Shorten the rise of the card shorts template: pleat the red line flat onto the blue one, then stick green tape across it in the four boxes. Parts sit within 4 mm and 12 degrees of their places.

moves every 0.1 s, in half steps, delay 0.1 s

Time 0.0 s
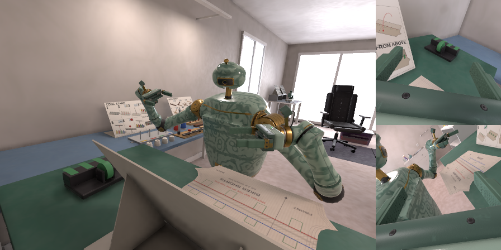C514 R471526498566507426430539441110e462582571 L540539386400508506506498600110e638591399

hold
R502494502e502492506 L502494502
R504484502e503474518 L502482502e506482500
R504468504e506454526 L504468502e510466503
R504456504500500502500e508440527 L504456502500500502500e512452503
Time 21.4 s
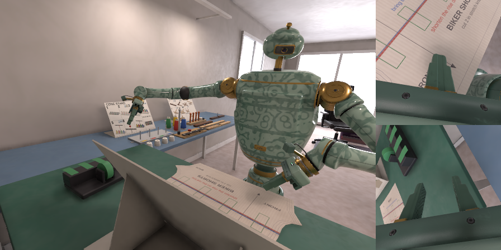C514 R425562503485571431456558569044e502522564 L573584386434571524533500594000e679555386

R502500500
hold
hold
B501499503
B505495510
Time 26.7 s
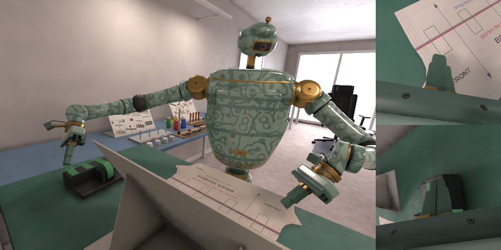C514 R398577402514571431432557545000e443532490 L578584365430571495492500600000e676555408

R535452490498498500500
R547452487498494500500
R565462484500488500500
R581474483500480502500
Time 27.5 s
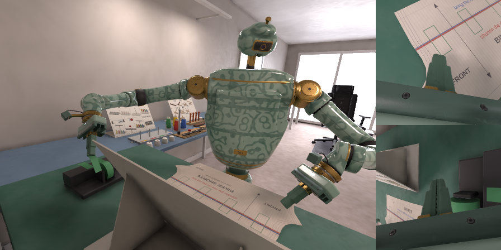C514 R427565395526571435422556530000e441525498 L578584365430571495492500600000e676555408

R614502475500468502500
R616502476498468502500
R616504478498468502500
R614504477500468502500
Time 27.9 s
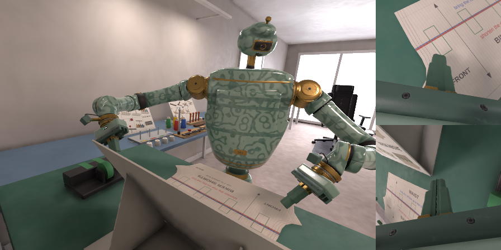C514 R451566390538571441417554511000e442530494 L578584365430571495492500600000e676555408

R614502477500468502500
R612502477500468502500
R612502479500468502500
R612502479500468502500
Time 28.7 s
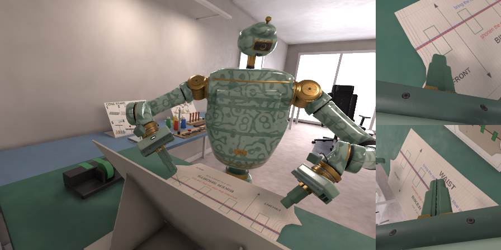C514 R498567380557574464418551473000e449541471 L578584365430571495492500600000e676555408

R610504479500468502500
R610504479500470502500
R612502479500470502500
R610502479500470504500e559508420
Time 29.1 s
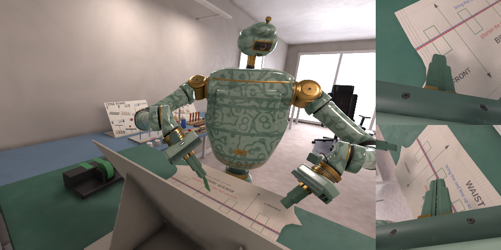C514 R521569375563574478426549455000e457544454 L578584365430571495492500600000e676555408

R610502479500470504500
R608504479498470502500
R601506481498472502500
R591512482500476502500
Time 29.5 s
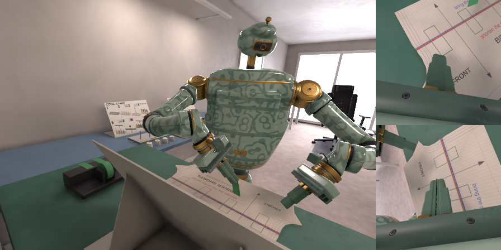C514 R544570370565576492437548439000e470544437 L578584365430571495492500600000e676555408

R579520483500484502500
R567528484498490502500
R557534488498496500500
R547534489
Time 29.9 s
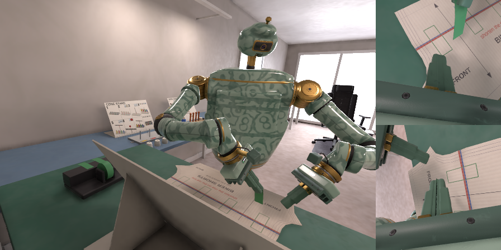C514 R560574367564577499443547432000e484543427 L578584365430571495492500600000e676555408

R526524494
hold
hold
hold
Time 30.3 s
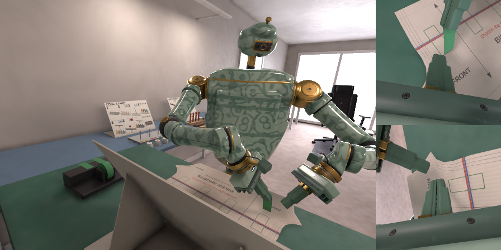C514 R565579366565576499443547432000e489545426 L578584365430571495492500600000e676555408

hold
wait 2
R498498502
hold
hold
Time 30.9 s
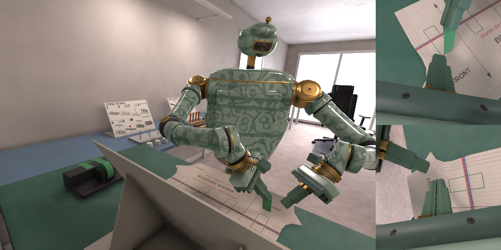C514 R565579366565576499443547432000e489545426 L578584365430571495492500600000e676555408

hold
R498506500
R496514500502500502500
R496520500
R498518500
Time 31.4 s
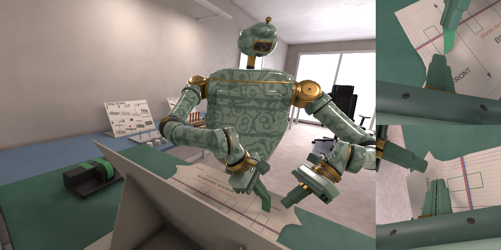C514 R564579366564576499443547432000e489545426 L578584365430571495492500600000e676555408

R498516502
R498512500 L498500502
R496508496 L488506503
R494504494 L478514503
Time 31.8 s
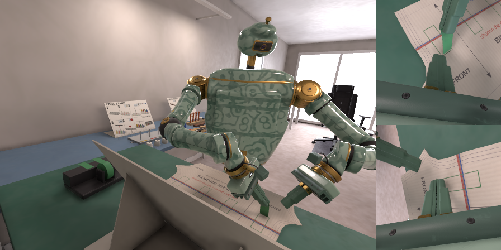C514 R564584366564577500443547433000e489546426 L578584365430571495492500600000e676555408

R489508487 L474518502
R483514481 L472520504
R483522481 L472518504
R485528483 L472518504
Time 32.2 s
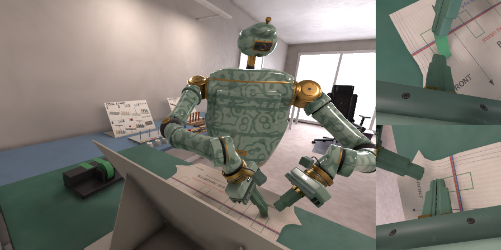C514 R561586363564577500443547433000e490546426 L573588366430571495492499600000e671558407

R489532487 L474518504502498498500
R493530491 L474518504
R496522496 L474520504
R498514498 L474518504
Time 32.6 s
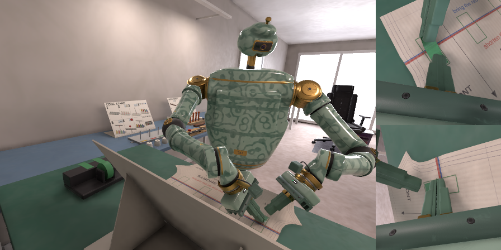C514 R559592360564577500443547433000e492547425 L567592366430572495491498600000e666561406

L482516501
L490516497
L496514498
R500500502500500502513 L500510500
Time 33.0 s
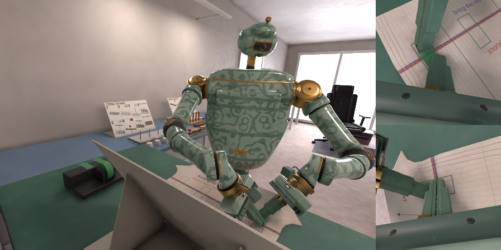C514 R559594360564577500443547433000e493547425 L563595367430572495491499600000e663563406

L500512500
hold
hold
R498500498
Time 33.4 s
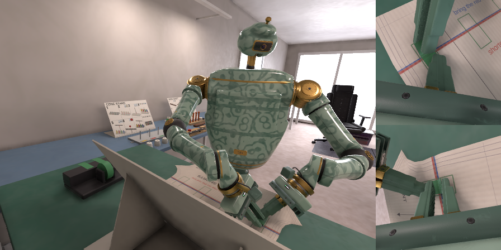C514 R559594360563577499442546433013e493547425 L563596366430571495491499600000e663563406

R495498492
R489494485
R485488483
R483482485
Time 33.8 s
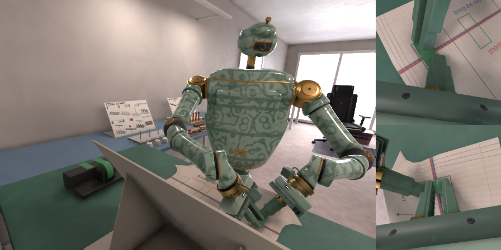C514 R558594358563577500443547433013e494546424 L563596366430571495491499600000e663563406

R472474500
R455470519e455502521 L500510500
R440466536500504498500 L500500500
R431466546500510494503 L496488496
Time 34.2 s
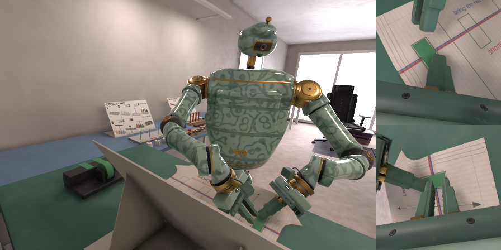C514 R552589359563578499442546433013e489544426 L563596366430571495491499600000e663563406

R427468541501516492500 L481486479
R428468533501522490503 L468490464
R428470523501530488500 L470504466
R429472519501534486503 L481514477
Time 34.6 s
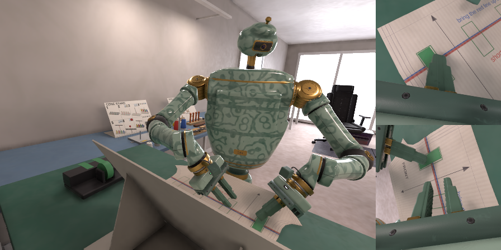C514 R539583366566575493438548438019e473547438 L560594363430572495491499600000e658562403

R429474517501536486500 L493518489
R429474517499536484503 L498516498
R429474515499536484500
R427474513501536484503 L502510504
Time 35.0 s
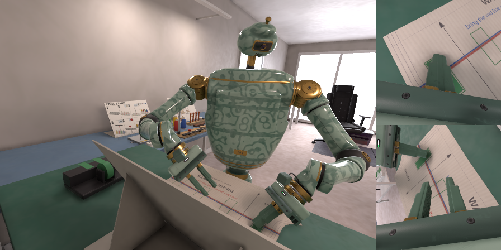C514 R522576370569568474429555457025e462550452 L557596359430571495491499600000e655562402

R427474511501536486500e474508566 L503494508500502498500
R427474513499536486503 L505476514500506498500
R427474515499536486500 L506462526500514500500
R425472515499536486503 L505462540500520500500
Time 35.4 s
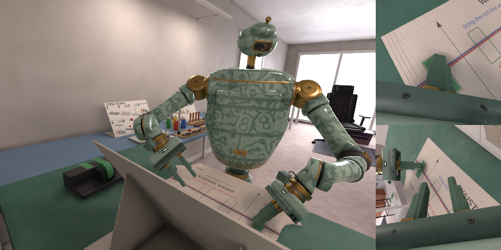C514 R506571373566561456426563476031e456551467 L557594360430571496493499600000e656562401

R425474515499536486500 L507466553500526500500
R425474515499536484503 L506470557500530500500e510488495
R425474515499536484500 L508472561502534500500
R423474515499536486503 L508474561502534500500
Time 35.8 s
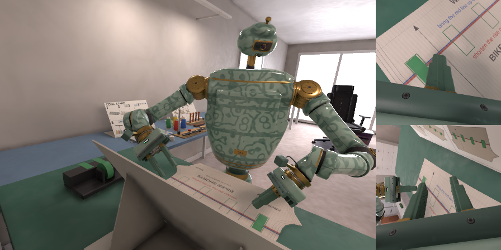C514 R492566376559555441428569492037e452550481 L558588368430571506507499600000e659558400

R423474515499536486500 L505484540500522500500
R423476515499536486503e495492548
R423478519501534488500e497492546
R420482525503530490500
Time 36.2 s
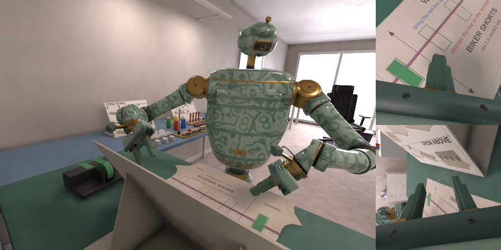C514 R474560380545548425438578512043e450547492 L559584378432571519526499597000e660556399

R416490533502526496500
R413500540504520500500
R413510548508514505500
R410516556510508507500
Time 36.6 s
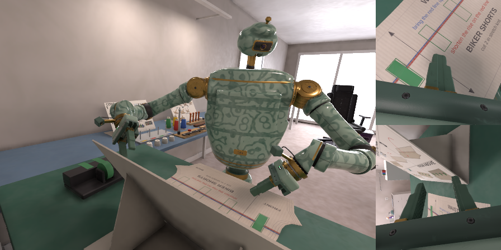C514 R456558386532548418445580525043e449543502 L559584378432571519526499597000e660556399

R408520562511504511500
R405524566513502513500e500480532
R405526568513502513500
R405526568513502513500
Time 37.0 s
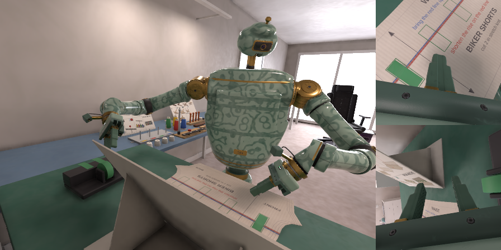C514 R437561399525555421441574533043e448538510 L559584378432571519526499597000e660556399

R407524566513502513500
R407526566513502513500
R412530562513502513500
R420534557511502513500
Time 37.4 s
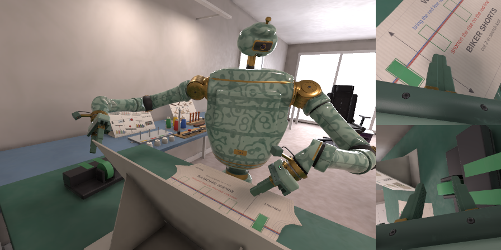C514 R418566413519564425436565540043e448534514 L559584378432571519526499597000e660556399

R437544546509500511500
R456548533508500507500
R477534517
R494514506
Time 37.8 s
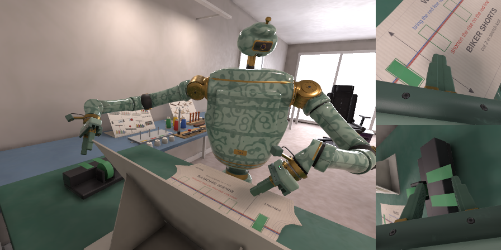C514 R405574423514570430432558544043e447532513 L559584378432571519526499597000e660556399

hold
hold
R499508486502500502500
R496518470
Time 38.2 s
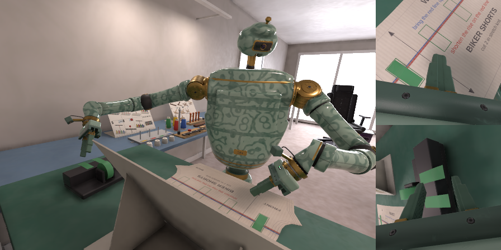C514 R404576423514570430432558545043e447533513 L559584378432571519526499597000e660556399

R498522464502502502500
R504522470
R512524477500500502500
R515522481
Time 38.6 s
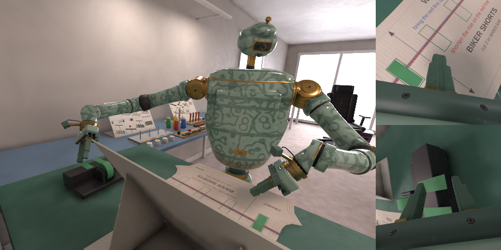C514 R403580418513571431431556546043e446533508 L559584378432571519526499597000e660556399

R511514489
R506504494
R502494500
R502488502
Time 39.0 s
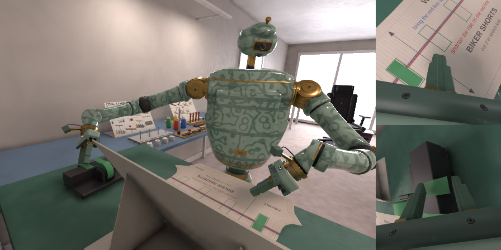C514 R406584414512571431431556545043e446535506 L559584378432571519526499597000e660556399

R500486502
R502486500
R502486498
R504486498
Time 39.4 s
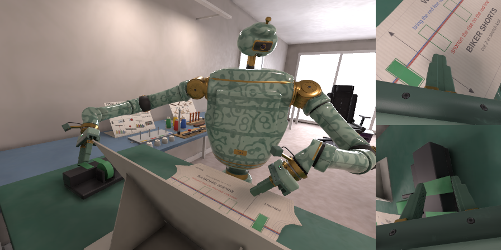C514 R406582414512571431431556546043e446534507 L559584378432571519526499597000e660556399

R502490500
R498494504500500500479
R494498506
R491502507
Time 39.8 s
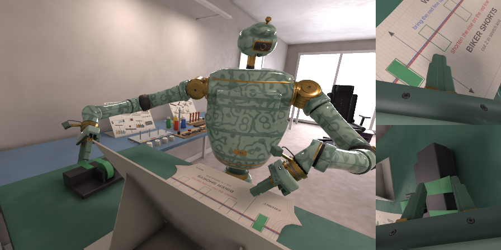C514 R406580414512571431431556546026e446533507 L559584378432571519526499597000e660556399

hold
R498500502
hold
R500498500500500500478
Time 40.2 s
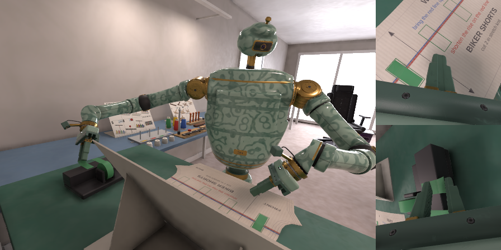C514 R405580415512571431431556545022e446533507 L559584378432571519526499597000e660556399

hold
hold
hold
R504492498
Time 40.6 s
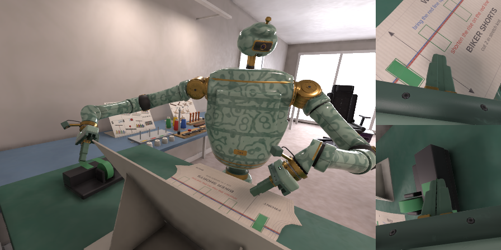C514 R405580415512571431431556546000e445533507 L559584378432571519526499597000e660556399

R508480495
R514466493e499492508
R521458491
R529454490500498500500
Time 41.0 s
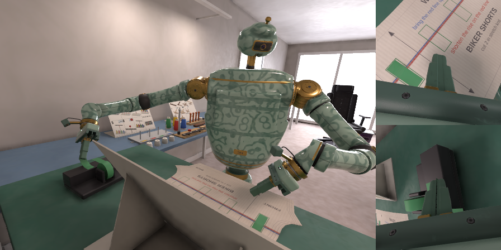C514 R406576414512571431431556545000e445531508 L559584378432571519526499597000e660556399

R539452489500496500500
R555458486500490502500
R573468483500482502500
R587482482500474502500
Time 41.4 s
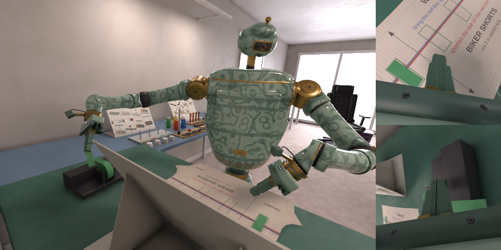C514 R414567411514571431429555543000e445529510 L559584378432571519526499597000e660557399

R600494478500468502500
R608502477500464502500
R612504477500462502500
R612506477500462502500e492490475
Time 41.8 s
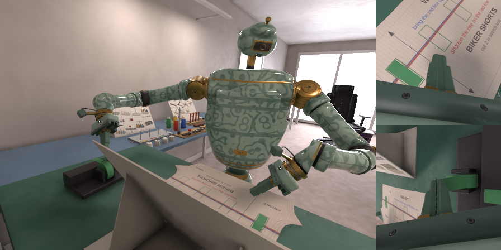C514 R431565407524572435421554530000e444527510 L559584378432571519526499597000e660557399

R612506479500462502500
R610504479500462502500
R610506477500462502500
R610506477498462500500
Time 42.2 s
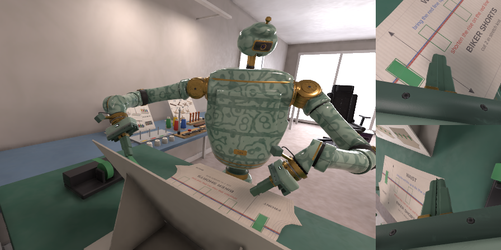C514 R454566402539573444415552508000e443526504 L559584378432571519526499597000e660556399

R610506477498462502500
R610504479500462502500
R610504479500462502500
R610504479500462502500
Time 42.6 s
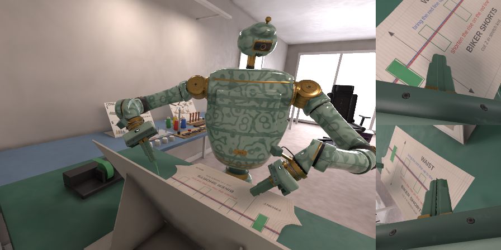C514 R477568397552573456415551485000e444536491 L559584378432571519526499597000e660556399

R608506479500462504500
R606506479500464504500
R605506481500464502500
R605504481500464502500
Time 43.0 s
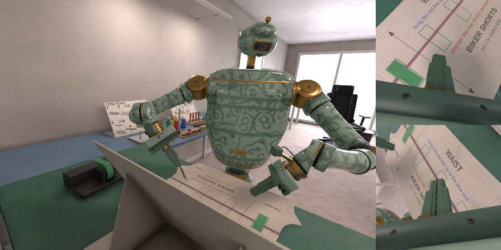C514 R502570392561575474422549460000e449543474 L559584378432571519526499597000e660556399

R605504481500462502500
R601508481500466502500e552516415
R593512482500470502500e553516423
R583518483500476502500
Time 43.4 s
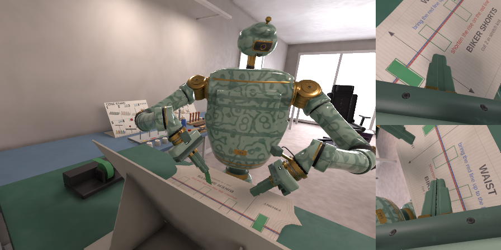C514 R524571387564576491435548441000e458546455 L559584378432571519526499597000e660556399

R571524485498484502500
R561530486498492500500
R551536489
R537530490500500500500
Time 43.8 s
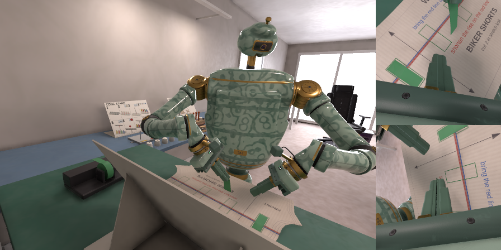C514 R540576384564577499443547433000e468549445 L559584378432571519526499597000e660557399

R516514495
R504502500
hold
hold
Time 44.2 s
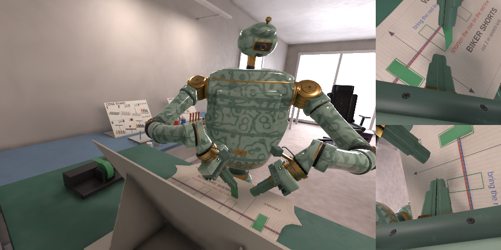C514 R545580383564577500443547433000e471551443 L559584378432571519526499597000e660557399

R496510500500500502500
R492518499
R492518501500502502500
R496512502 L498500502
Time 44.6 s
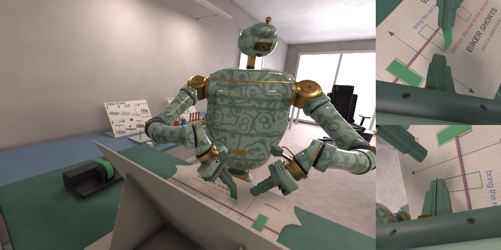C514 R544582383564577500443547433000e471552443 L559584378432571519526499597000e660557399

R498508498 L488506507
R494506494 L477514511
R489508487 L471520512
R483514481 L469520512500500500500
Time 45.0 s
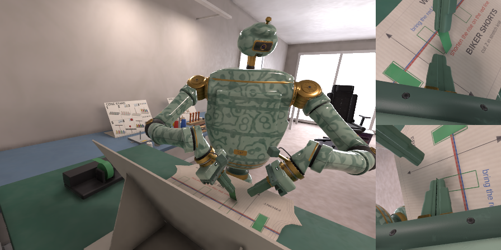C514 R543584382563577499442546433000e471552444 L557585379432571519526499597000e658558399

R483522479 L469520514
R485530481 L471520514
R489532487 L471518514
R492528493 L469518514
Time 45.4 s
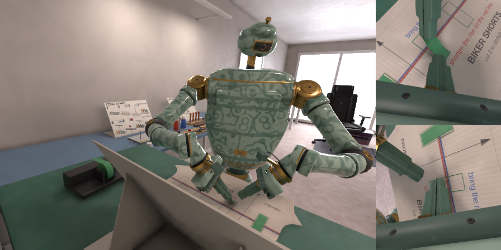C514 R540588378563577499442547433000e472552443 L551589381432571519526498597000e653560399

R496520498 L469520514
R498514498 L471520512
L482518505
L492516499
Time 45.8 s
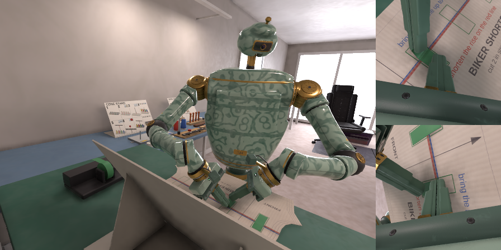C514 R538593377563577499442547433000e473553443 L545594384432571519526498597000e648563400

L498512498
R500498502500500500513 L500512500
hold
R500498500 L500510500
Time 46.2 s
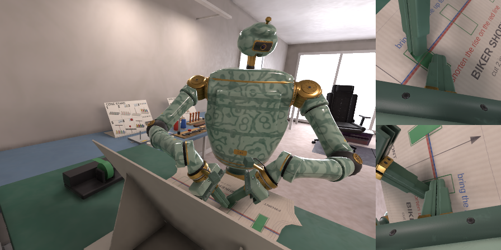C514 R538594377563577499442546433011e473553443 L543596384432571519526499597000e647564400

hold
R498500498
R495498492
R489494485
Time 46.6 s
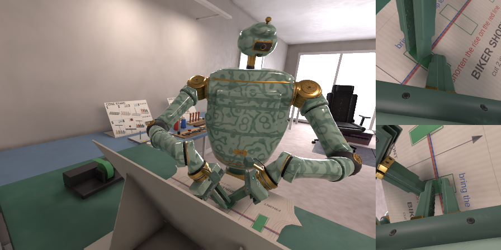C514 R538594377563577499442546433013e473553443 L543596384432571519526499597000e647564400

R485488483
R481484485
R470476502
R457468521 L500508500
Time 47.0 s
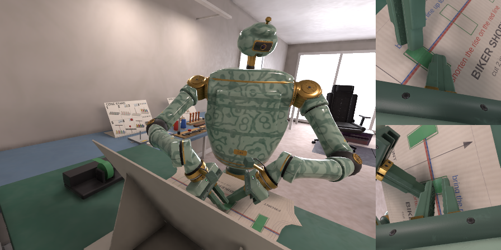C514 R536592374563577499442546433013e473551441 L543596384432570519526499597000e647564400

R444460534500502498500e455490541 L500498500
R437454538500508496520 L496488496
R436448532503514492500 L481484479
R436438522503522488523 L468490464
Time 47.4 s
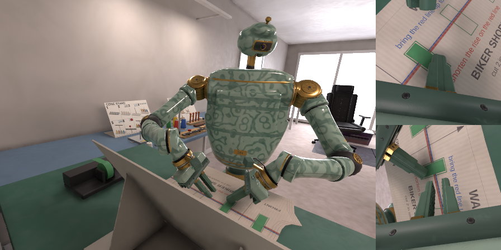C514 R525584380564577497441547435022e464549449 L543595384432571519526499597000e646563400

R435434512505528484500 L470504466
R433434508503530484500 L481514477
R429438507503532484500 L493518489
R423442509505536486500 L498516496
